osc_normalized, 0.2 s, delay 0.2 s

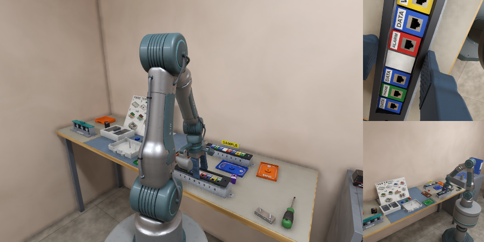R 366 -31 61, 6 -7 -100, -96 27 -8, 56. Base. Camera -409 -242 597, 89 33 -32, 35 -94 0

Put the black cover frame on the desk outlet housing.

[0.001, 0.001, -0.008, 0.019, -0.018, 0.008, -0.04, 0.000, 0.000, 0.000]
